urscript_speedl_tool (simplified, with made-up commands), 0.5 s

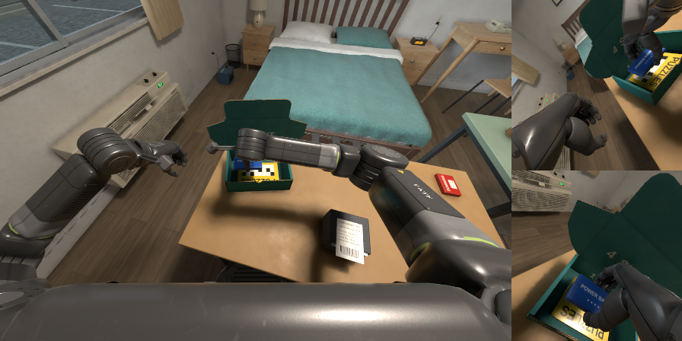R -29 500 389, 0 100 0, -4 0 100, 53, tips 15 12 124, 22 80 125, 4 80 125, -12 80 122, -27 75 109. L -248 448 322, -1 100 1, -26 1 -97, 26, tips 15 -27 124, 21 -68 125, 4 -67 125, -12 -68 121, -27 -70 109. Base. Head 0 54. Camera 1410, 0 82 57, 100 0 0

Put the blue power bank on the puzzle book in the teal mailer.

right: speedl(in_tool([-0.001, 0.016, 0.069, 0.00, 0.00, 0.00]), a=5)
right: rq_move(156)
right: set_thumb([0.000, 0.000, 0.000])
right: set_index([0.000, 0.000, 0.000])
right: set_middle([0.000, 0.000, 0.000])
right: set_ring([0.000, 0.000, 0.000])
right: set_little([0.000, 0.000, 0.000])
left: speedl(in_tool([0.000, 0.000, 0.000, 0.00, 0.00, 0.00]), a=5)
left: rq_move(187)
left: set_thumb([0.000, 0.000, 0.000])
left: set_index([0.000, 0.000, 0.000])
left: set_middle([0.000, 0.000, 0.000])
left: set_ring([0.000, 0.000, 0.000])
left: set_little([0.000, 0.000, 0.000])
set_base([0.000, 0.000, 0.000])
set_head([0.00, 0.00])
